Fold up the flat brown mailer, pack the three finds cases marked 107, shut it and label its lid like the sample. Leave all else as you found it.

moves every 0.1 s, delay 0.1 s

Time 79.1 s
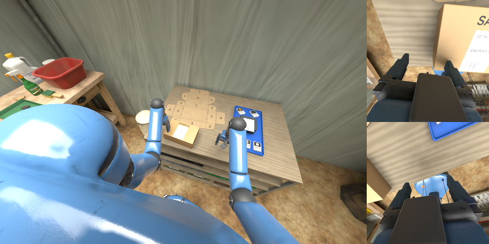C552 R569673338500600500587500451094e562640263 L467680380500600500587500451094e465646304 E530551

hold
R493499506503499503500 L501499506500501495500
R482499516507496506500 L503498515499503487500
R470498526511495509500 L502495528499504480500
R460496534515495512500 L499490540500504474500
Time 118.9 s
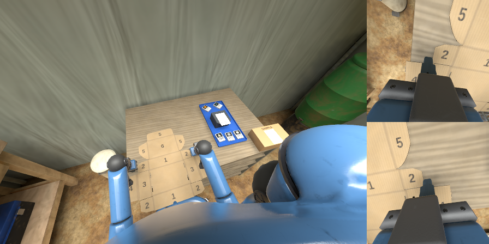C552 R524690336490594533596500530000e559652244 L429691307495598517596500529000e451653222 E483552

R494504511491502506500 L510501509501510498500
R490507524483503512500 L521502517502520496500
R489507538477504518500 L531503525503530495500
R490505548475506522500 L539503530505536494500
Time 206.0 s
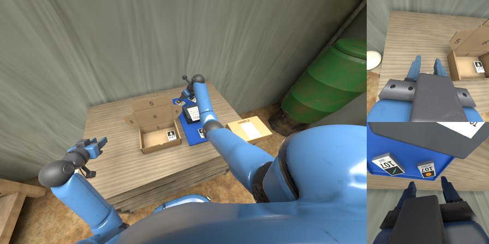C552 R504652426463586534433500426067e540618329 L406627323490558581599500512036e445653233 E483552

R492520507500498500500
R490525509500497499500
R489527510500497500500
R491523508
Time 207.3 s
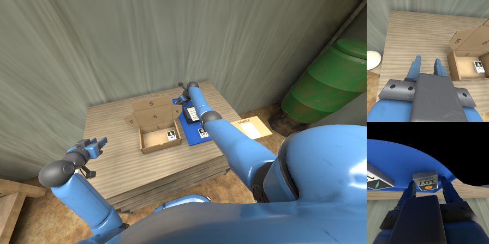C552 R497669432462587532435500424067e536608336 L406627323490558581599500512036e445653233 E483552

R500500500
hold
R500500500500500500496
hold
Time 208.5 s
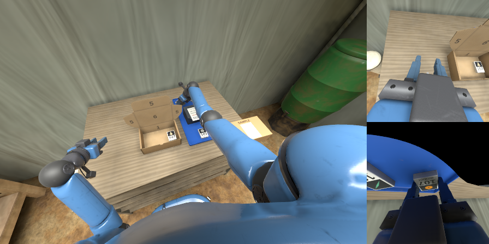C552 R498669432462587532435500424050e536607336 L406627323490558581599500512036e445653233 E483552

hold
hold
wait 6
R500490500
R500479500
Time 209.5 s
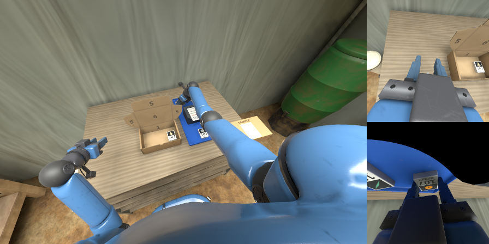C552 R498669432462587532435500424050e536607336 L406627323490558581599500512036e445653233 E483552

R497469499501499501500
R493461498502497502500
R487452496503496503500
R482445494505494504500
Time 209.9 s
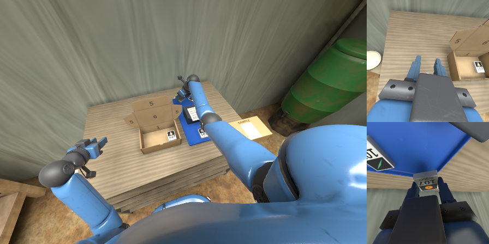C552 R495653432459585533437500422050e536610335 L406627323490558581599500512036e445653233 E483552

R480443489506493505500
R480444484507493505500
R480446478508493505500
R481448474508493505500
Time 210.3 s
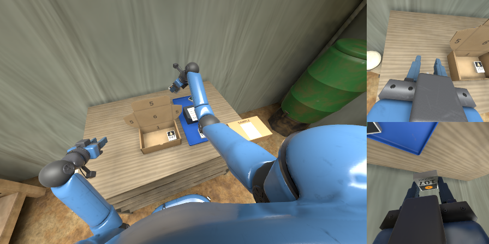C552 R487628426450578537445505416050e535612333 L406627323490558581599500512036e445653233 E483552

R482451469509493505500
R483454463509493505500
R484458458509494505500
R486462455509494504500
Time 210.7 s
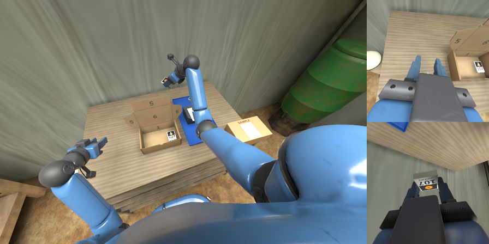C552 R479607411441569542453513413050e532617328 L406627323490558581599500512036e445653233 E483552

R487468451509494504500
R488473447509494505500
R489479444508494505500
R490485443507494505500
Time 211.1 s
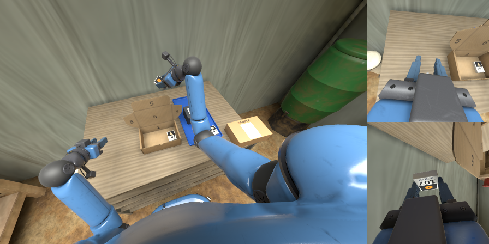C552 R474593388433558546459523412050e530624321 L406627323490558581599500512036e445653233 E483552

R490493442506494504500
R488503442504493502500
R485519448500492499500
R482533457496492496500
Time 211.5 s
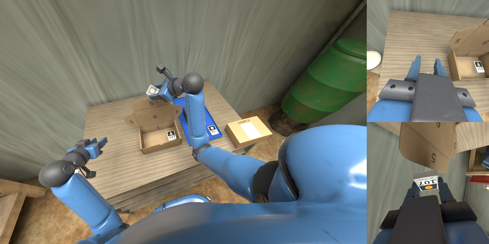C552 R469592363426551544467529410050e528633310 L406627323490558581599500512036e445653233 E483552

R480546472492491492500
R479555484490491488500
R480559492489491486500
R483560496489492485500
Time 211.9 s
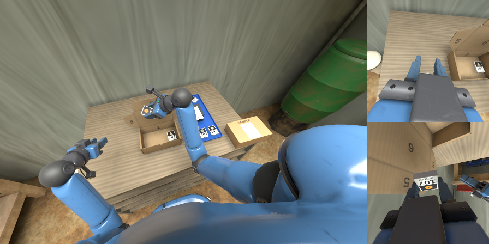C552 R460613352430566527483521404050e527640299 L406627323490558581599500512036e445653233 E483552

R487561497489491485500
R490560496489491486500
R494550495490492488500
R497537495492494490500
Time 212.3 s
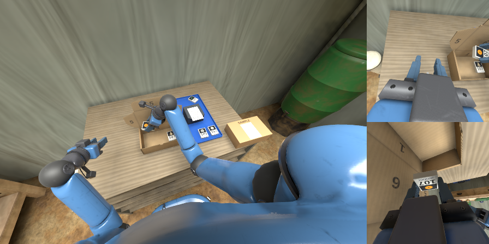C552 R455640350444583505499505400050e525640296 L406627323490558581599500512036e445653233 E483552

R499520497496497494500
hold
hold
hold
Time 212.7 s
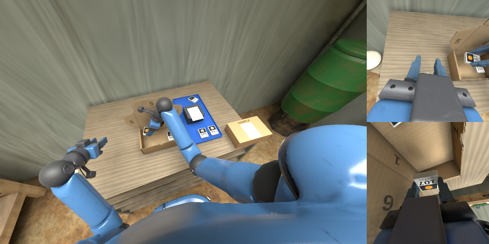C552 R454648349451587498504500400050e524640296 L406627323490558581599500512036e445653233 E483552

R500510500
R499522500
R499530500
R500535500
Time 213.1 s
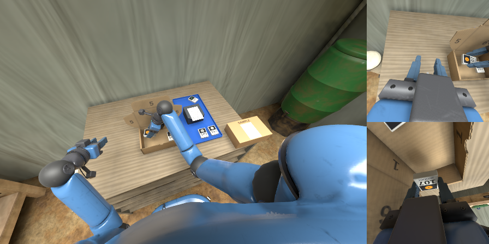C552 R454654349451587498504500400050e525641295 L406627323490558581599500512036e445653233 E483552

R500533500
R500527501500501501500
R500518500
R500510500500500500500
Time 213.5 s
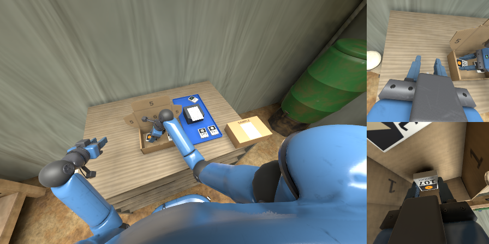C552 R454668349450587498503500400050e528644291 L406627323490558581599500512036e445653233 E483552

R500504500
hold
hold
R500500500500500500510
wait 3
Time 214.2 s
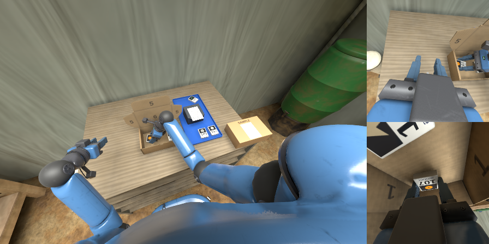C552 R454670349450587498503500400050e529644290 L406627323490558581599500512036e445653233 E483552

hold
hold
R500489500
R500470500
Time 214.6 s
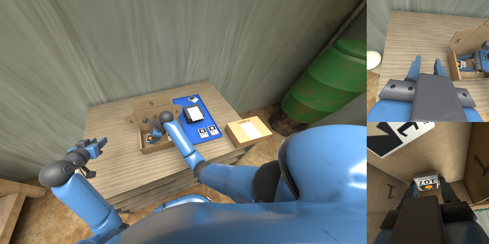C552 R454670349450587498503500400060e529644290 L406627323490558581599500512036e445653233 E483552

R500458500
R500455500
R500466499
R500485499
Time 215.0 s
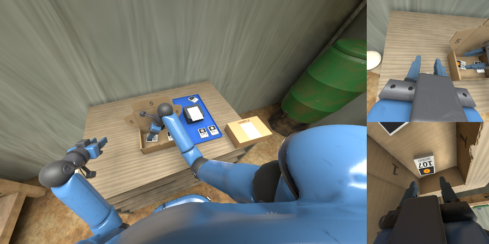C552 R454653349450587498503500400060e525641295 L406627323490557581599500512036e445653233 E483552

R500497500
hold
hold
R513493499502503502507
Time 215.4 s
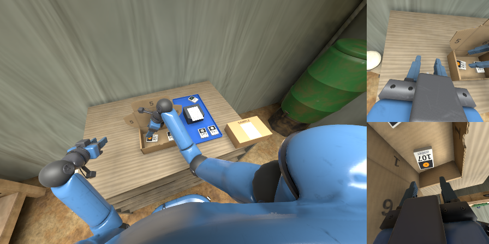C552 R454650349450587498503500400060e524640296 L406627323490558581599500512036e445653233 E483552

R527486499504507505500
R539480501506511507500
R547475503507513508500
R549474507507513507500
